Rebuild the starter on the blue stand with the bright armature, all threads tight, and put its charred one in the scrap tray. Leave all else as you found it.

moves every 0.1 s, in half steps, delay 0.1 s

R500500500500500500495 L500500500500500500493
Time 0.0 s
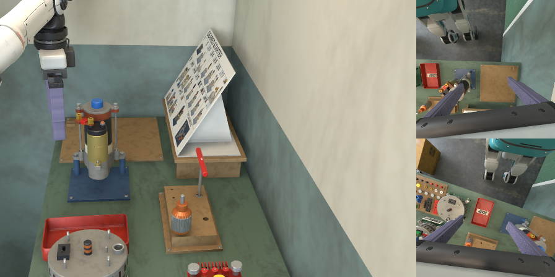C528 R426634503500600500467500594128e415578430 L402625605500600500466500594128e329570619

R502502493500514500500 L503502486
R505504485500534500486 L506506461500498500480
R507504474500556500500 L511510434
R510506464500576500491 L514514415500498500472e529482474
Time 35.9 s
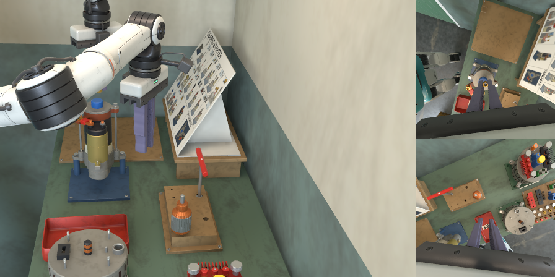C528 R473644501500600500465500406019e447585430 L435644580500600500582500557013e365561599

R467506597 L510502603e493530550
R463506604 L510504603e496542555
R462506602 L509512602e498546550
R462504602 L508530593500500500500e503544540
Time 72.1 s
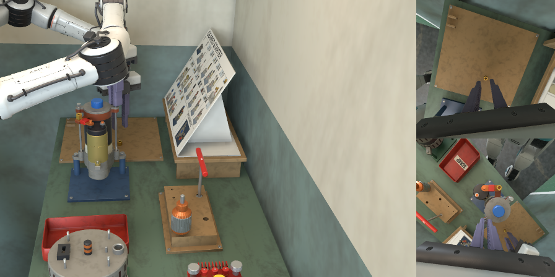C528 R446654577500600500419500559009e453596503 L441697626500600500582500557026e370605624

R499500498500414500500
R499500498500462500500
hold
R499500498498500501500
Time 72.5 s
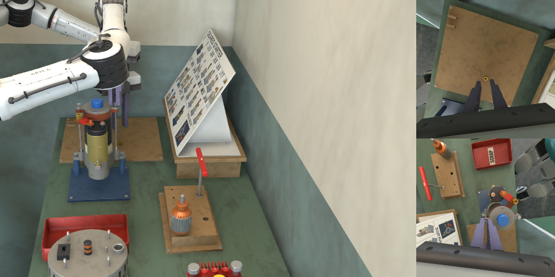C528 R446654577500600500401500513009e453598503 L441697626500600500582500557026e370605624

hold
R499500498500500500510
hold
hold
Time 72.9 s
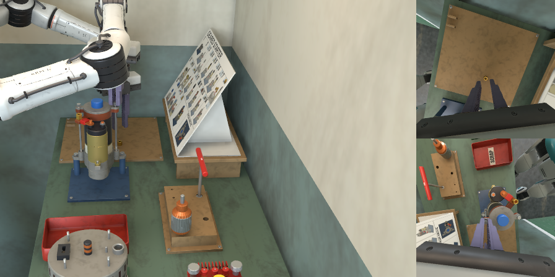C528 R446654577500600500401500512009e453598503 L441697626500600500582500557026e370605624

hold
R500500500
R501500502500530500500
R501500502500578500500
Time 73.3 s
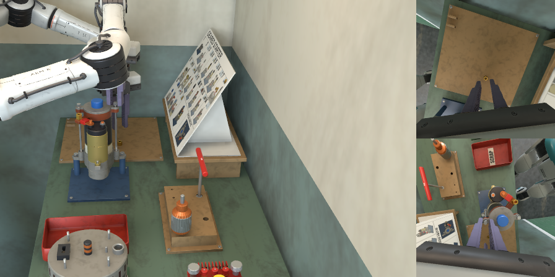C528 R446654577500600500401500515019e454598503 L441697626500600500582500557026e370605624

R500500500500608500500
R500500500500614500500e497484497
R500500500500614500500
R500498500500616500500
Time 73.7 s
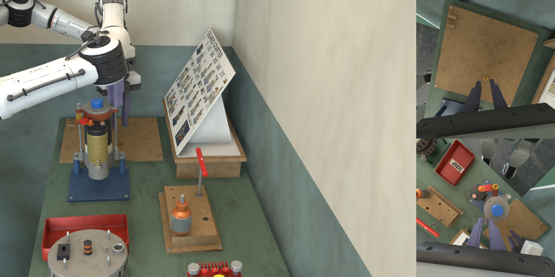C528 R446654577500600500441501581019e453596503 L441697626500600500582500557026e370605624

R500500500500616500500
R500500500502614499500
R500500500502614499500
R500500500500616500500
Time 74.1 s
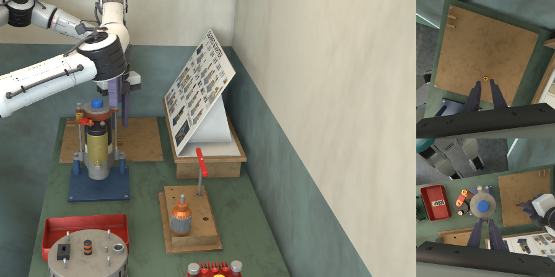C528 R446654577500600500524500597019e452593503 L441697626500600500582500557026e370605624

R500500500500616500500e495484498
R500500500500616500500
R500498500502614499500
R500500500502614499500
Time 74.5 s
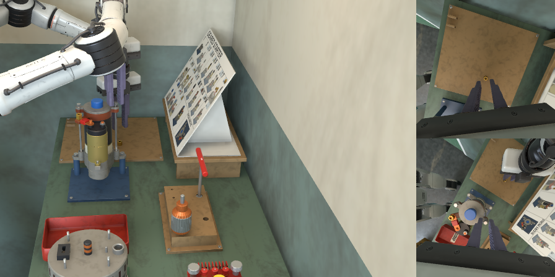C528 R446654577500600499590500544019e451590502 L441697626500600500582500557026e370605624

R502500499500616500500e493480498
R500500500500616500500
R500498500500614500500
R500500500500614500500
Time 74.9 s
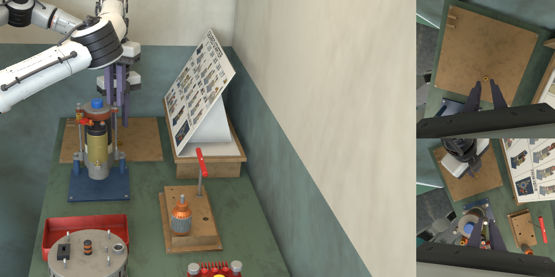C528 R446654577500600500591500459019e450587502 L441697626500600500582500557026e370605624

R500500500500616500500
R500500500499616498500
R500500500499614498500e487476501
R500500500502614499500
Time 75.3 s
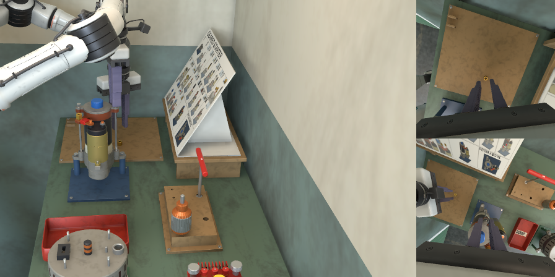C528 R446654577500600499528499404019e449583502 L441697626500600500582500557026e370605624

R500500500502616499500
R500500500500616500481
R498500501500584500500
R500498500500538500500
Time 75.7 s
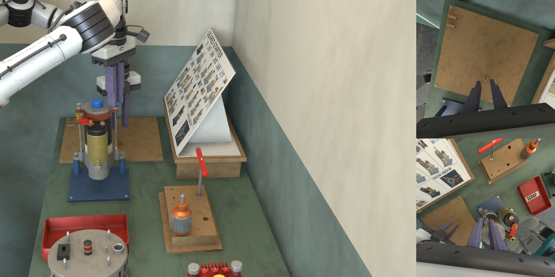C528 R446654577500600500446500416019e446579502 L441697626500600500582500557026e370605624

hold
hold
hold
hold
R500500500500470500500
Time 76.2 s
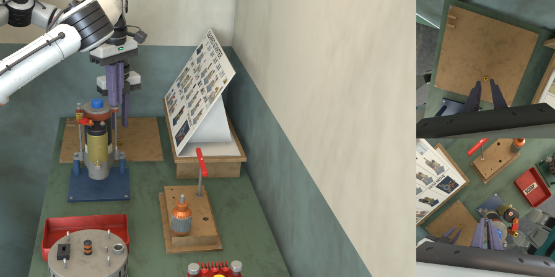C528 R446653577500600500439500421009e445578502 L441697626500600500582500557026e370605624

R500500500500422500500
R500500500500394500500
R500500500500386500500
R500500500498384501500e507516502
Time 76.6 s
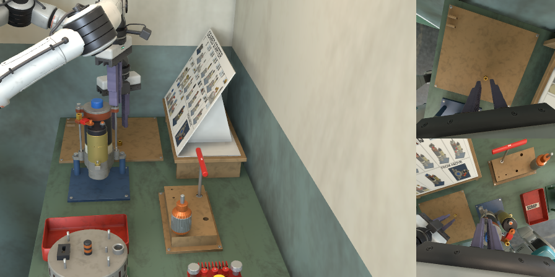C528 R446653577500600500484500401009e447580502 L441697626500600500582500557026e370605624

R500500500498386501500
R500500500500386500500
R500500500500384500500
R500500500500384500500
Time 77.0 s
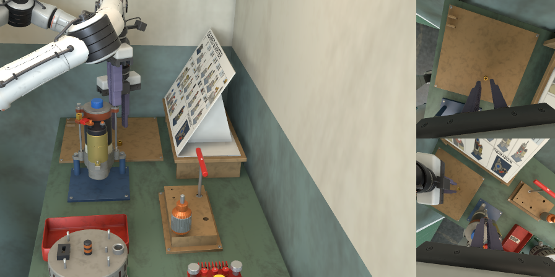C528 R446653577500600500565500424009e449584502 L441697626500600500582500557026e370605624

R500500500501386502500
R500500500499386503500
R500500500500384500500
R500500500500384500500e503510501
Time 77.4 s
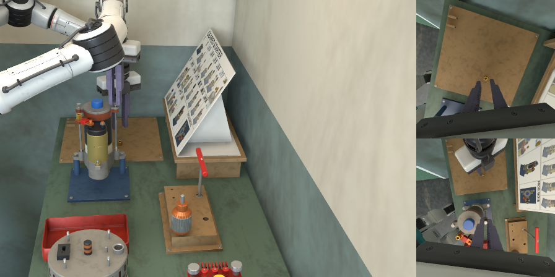C528 R446653577500600500600500501009e451589502 L441697626500600500582500557026e370605624

R500500500500384500500
R500500500500386500500
R500500500498386501500
R498500501498384501500
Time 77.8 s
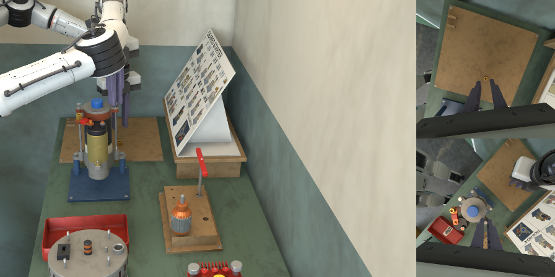C528 R446653577500600500564500577009e452591502 L441697626500600500582500557026e370605624

R498500501500384500500
R498500501500384500500
R500500500498384501500
R500500500498386501500e501506502
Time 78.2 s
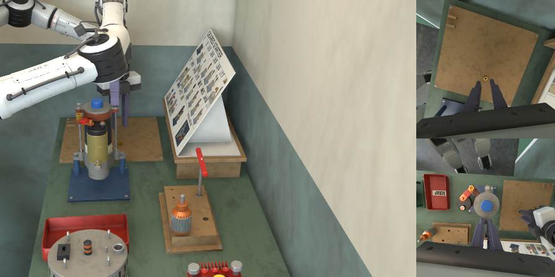C528 R446653577500600500482500598009e453595502 L441697626500600500582500557026e370605624

R500500500498386501500
R500500500500384500500
R500500500500384500500
R500500500498416501500
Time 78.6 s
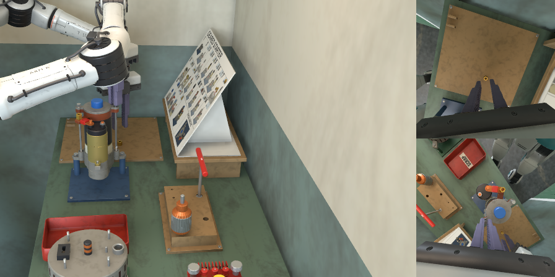C528 R446653577500600500413500549009e453597503 L441697626500600500582500557026e370605624

R500500500500462500500
hold
hold
R500500500500500500510
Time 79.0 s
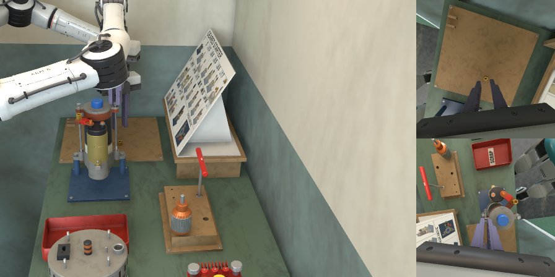C528 R446653577500600500401500512009e453598503 L441697626500600500582500557026e370605624

hold
hold
hold
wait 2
R500500500500510500500
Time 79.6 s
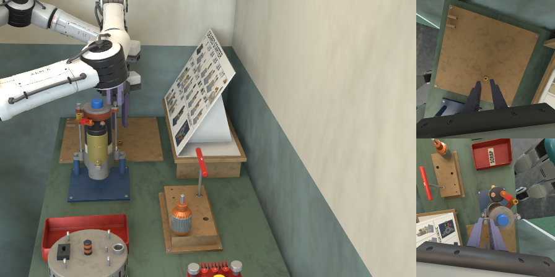C528 R446653577500600500401500512019e453598503 L441697626500600500582500557026e370605624

R500500500500544500500
R500500500500576500500
R500500500500588500500
R500502500500592500500e497488499
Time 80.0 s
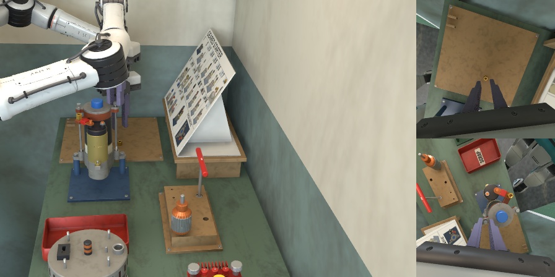C528 R446653577500600500409500542019e453597503 L441697626500600500582500557026e370605624

R498502501500592500500
R500500500500582500481
R500498500500550500500
hold
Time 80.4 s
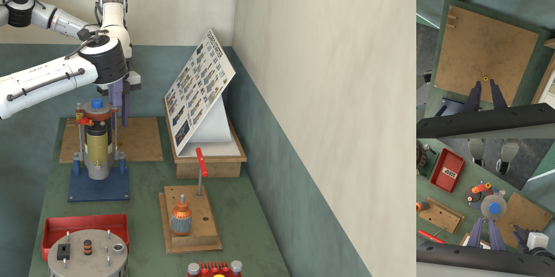C528 R446653577500600500455500589019e453595503 L441697626500600500582500557026e370605624

hold
R500500500500490500500
R500500500501454502500
R500500500501420502500
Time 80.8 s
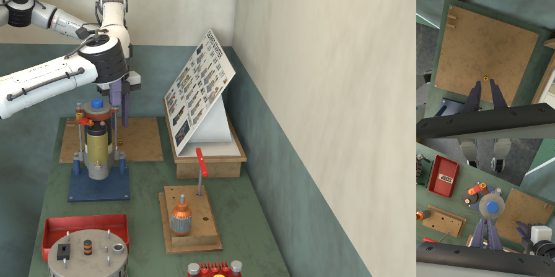C528 R446653577500600499459501591009e453595503 L441697626500600500582500557026e370605624

R500500500500406500500
R500500500500414500500
R500496500500448500500
R500494500
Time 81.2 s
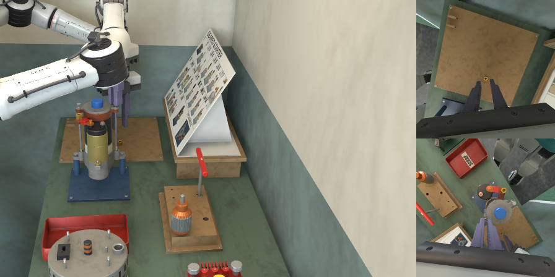C528 R446653577500600500413500549009e453597503 L441697626500600500582500557026e370605624

R498494501500498500500
hold
R500500500
hold
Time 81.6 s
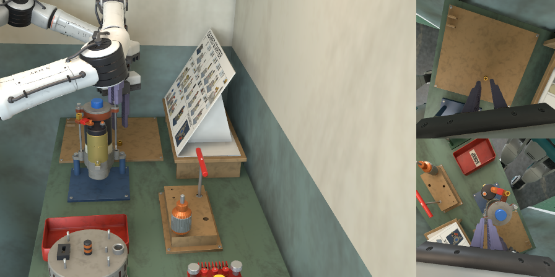C528 R446652577500600500410500543009e453597503 L441697626500600500582500557026e370605624

hold
R500504500
R500506500500500500510
hold
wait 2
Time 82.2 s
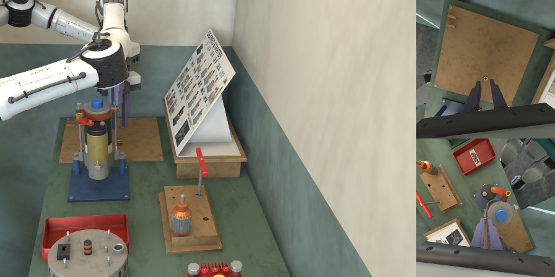C528 R446653577500600500410500543009e453597503 L441697626500600500582500557026e370605624

hold
hold
R500496500500502500500
R497478499500512500500
R493464498500528500500
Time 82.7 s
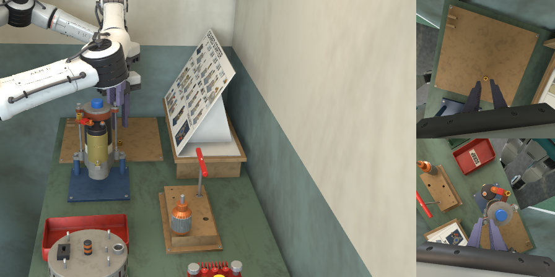C528 R446653577500600500410500543019e453597503 L441697626500600500582500557026e370605624

R489470498500562500500
R484484498500590500500e493474498
R481496496500602500500
R481498496500604500500
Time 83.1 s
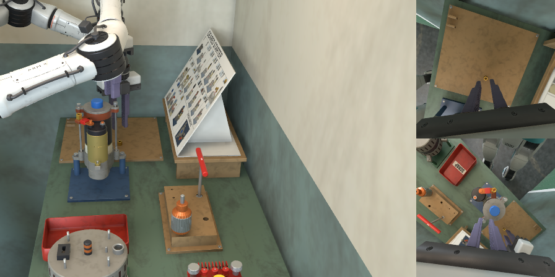C528 R444647576500600500436500577019e452592503 L441697626500600500582500557026e370605624

R482500498500606500500
R482500498500606500500
R481502496500606500500
R481500496500606500500
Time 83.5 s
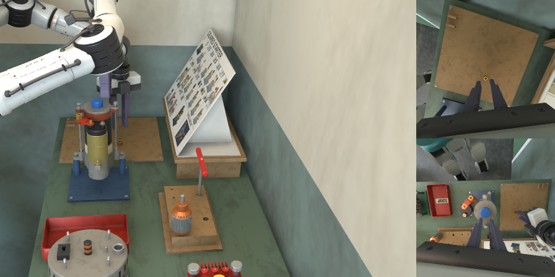C528 R440647576500600500511500599019e451589502 L441697626500600500582500557026e370605624

R481500496502604499500e493478494
R481502496502604499500e493476494
R481500496501606502500e492478497
R480500499501606502500
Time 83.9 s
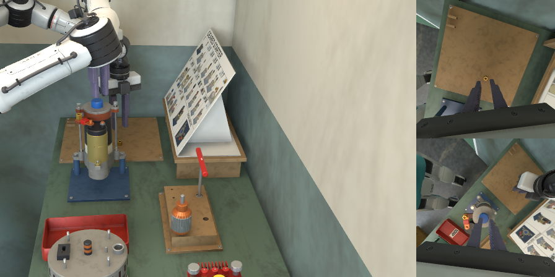C528 R435647575501600500578500562019e450585501 L441697626500600500582500557026e370605624

R480502497500604500500
R481502496500604500500
R481500496500606500500
R482500498500606500500
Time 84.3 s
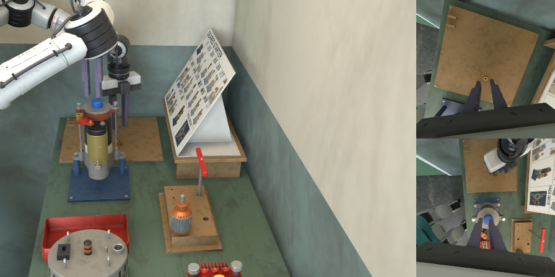C528 R431647574500600500599500488019e448580501 L441697626500600500582500557026e370605624

R481500496500604500500e482468498
R481502496500604500500
R481500496500606500500
R481500496500606500500
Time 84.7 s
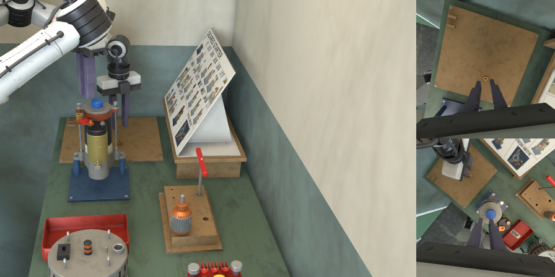C528 R427648573500600500561500420019e444574501 L441697626500600500582500557026e370605624

R481500496500602500500
R482502498500596500500
R487500499500576500500
R491500499500552500500
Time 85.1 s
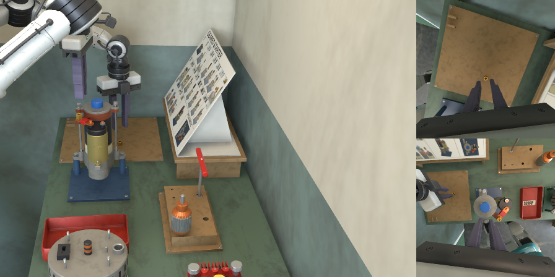C528 R423648573500600500488500401019e439568501 L441697626500600500582500557026e370605624

R496500500500526500500
hold
hold
R499516498500506500500e496498501
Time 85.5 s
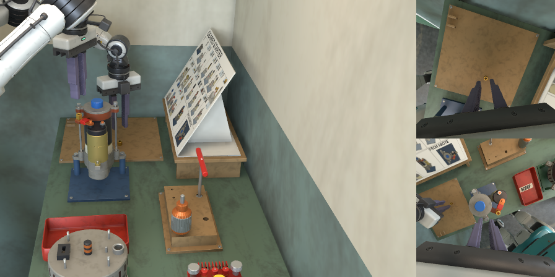C528 R422648573500600500464500407019e437566501 L441697626500600500582500557026e370605624

R497530497500512500500
R497532499
R500526500
R502514499
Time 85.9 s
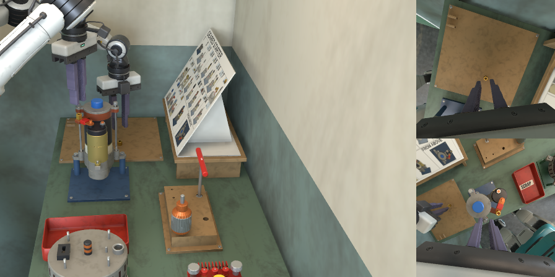C528 R421653572500600500459500409019e437567502 L441697626500600500582500557026e370605624

R500504500500500500481
R500500500
hold
hold
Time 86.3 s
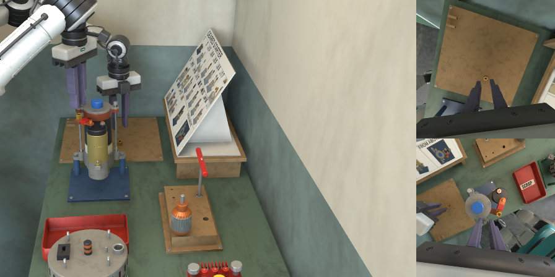C528 R421655572500600500459500409019e437567502 L441697626500600500582500557026e370605624

hold
hold
R499500498500492500500
R499500498500454500500
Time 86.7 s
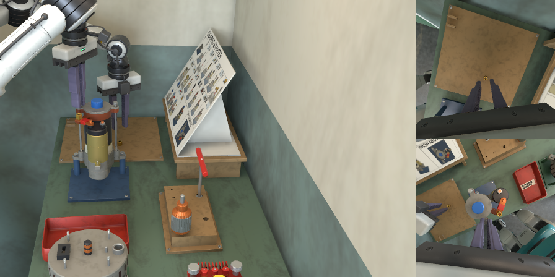C528 R422655573500600500460500408009e437567502 L441697626500600500582500557026e370605624

R499500498500414500500
R499500498498394501500
R499500498498390501500
R500500500500392500500
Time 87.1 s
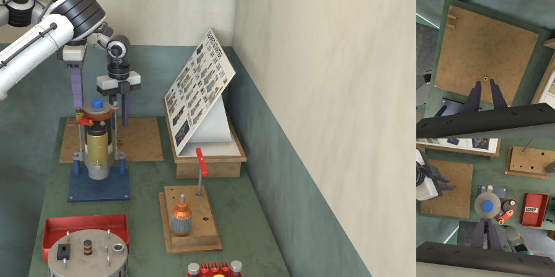C528 R422655573500600500523500403009e441572502 L441697626500600500582500557026e370605624

R500500500501392502500
R500500500501390502500e515524501
R500500500500390500500
R500500500500392500500
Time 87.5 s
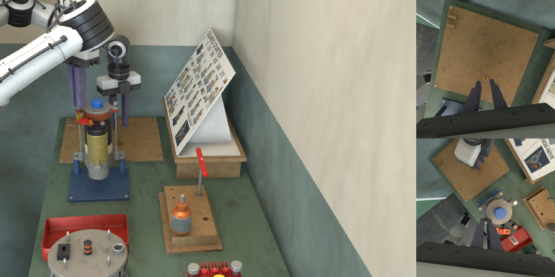C528 R422655572500600500587500451009e445578502 L441697626500600500582500557026e370605624

R500500500500392500500
R500500500498390501500
R498500501498390501500
R498500501500390500500
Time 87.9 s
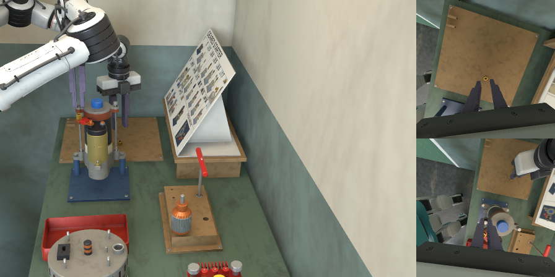C528 R422655572500600500595500531009e448584502 L441697626500600500582500557026e370605624

R498500501500390500500
R498500501500392500500e505516502
R498500501500392500500
R497500499500390500500
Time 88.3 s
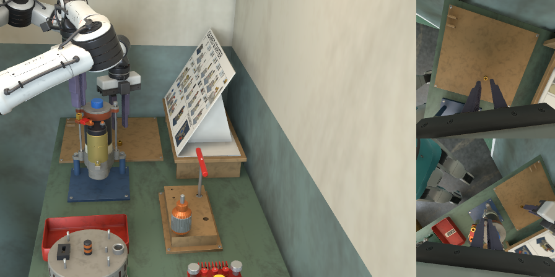C528 R422655573500600500542500591009e450588503 L441697626500600500582500557026e370605624

R497500499498390501500
R497500499498390501500
R497500499498390501500
R497500499498390501500e501510504
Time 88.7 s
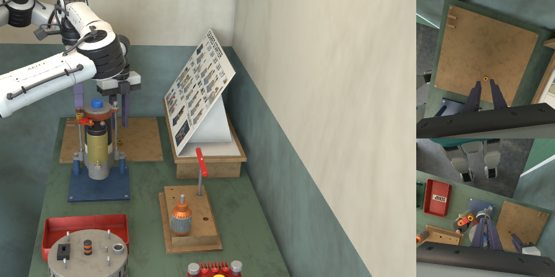C528 R422654573500600500461500592009e451593504 L441697626500600500582500557026e370605624

R497500499498390501500
R497500499498390501500
R497500499498398501500
R497500499500438500500
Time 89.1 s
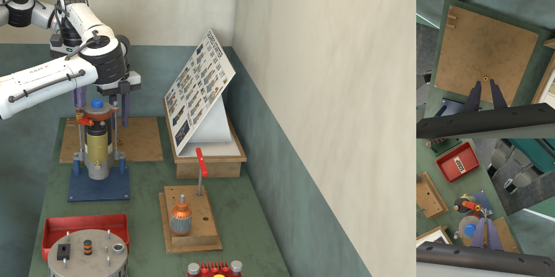C528 R422654573500600500406500534009e452596505 L441697626500600500582500557026e370605624

R499500498500478500500
hold
hold
R499500498498500501510
hold
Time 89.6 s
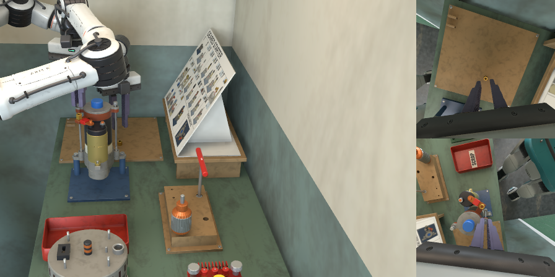C528 R422654573500600500401500515009e452597505 L441697626500600500582500557026e370605624

hold
R499500498500502500500
hold
hold
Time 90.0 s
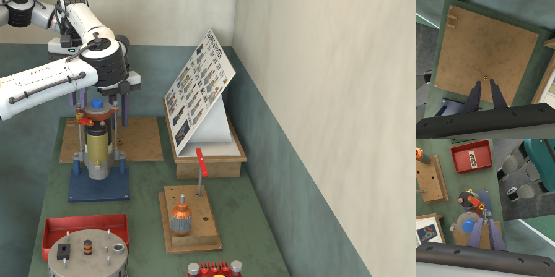C528 R422654572500600500401500516019e452597505 L441697626500600500582500557026e370605624

R500500500500508500500
R500500500500548500500
R500500500500592500500
R500500500500612500500e497482497
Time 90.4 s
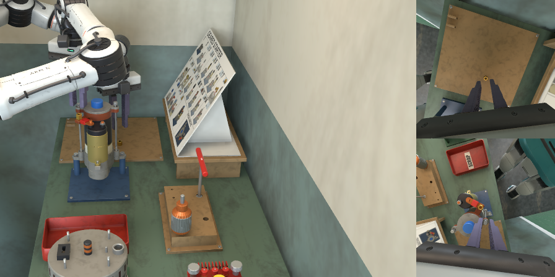C528 R422654572500600500405500531019e452597505 L441697626500600500582500557026e370605624

R500498500500614500500
R500498500500614500500
R500500500500616500500
R501500502502616499500e496480495
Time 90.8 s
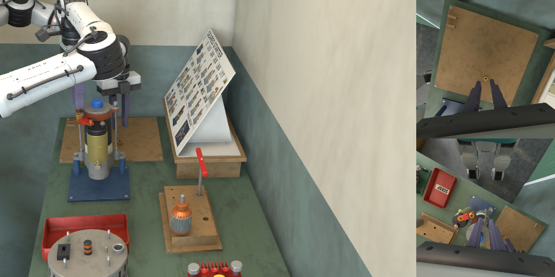C528 R422654572500600499461501592019e451593504 L441697626500600500582500557026e370605624

R500500500502614499500
R500500500500614500500e493476494
R500500500501616502500
R500500500500616500500
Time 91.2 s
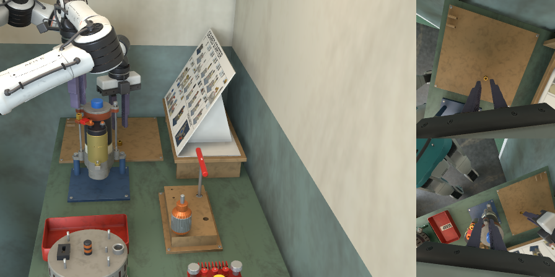C528 R422654572500600499545500589019e450589503 L441697626500600500582500557026e370605624

R500500500500614500500
R498498501502614499500e490472495
R500500500500616500500
R500500500500616500500
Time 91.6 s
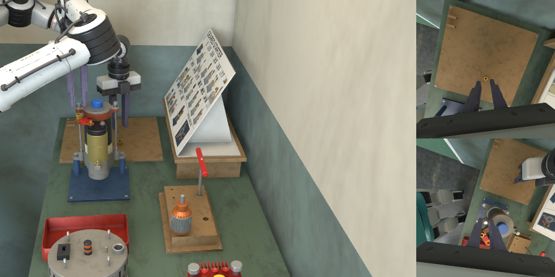C528 R422654572500600500597500523019e448583503 L441697626500600500582500557026e370605624

R500500500500614500500
R500500500500614500500e483470496
R500500500500616500500
R500498500500616500500
